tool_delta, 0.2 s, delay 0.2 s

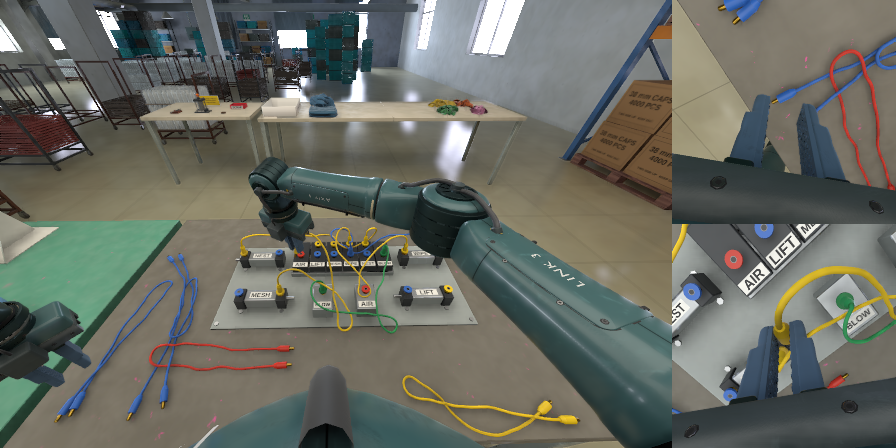R -101 400 404, 9 98 15, 89 -1 -46, 11. L -457 434 141, 0 100 -1, 62 1 79, 24. Base. Head -2 39. Camera 586, 0 63 78, 100 0 0

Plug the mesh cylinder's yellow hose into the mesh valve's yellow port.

R584489531504533490489 B500500500 E500500
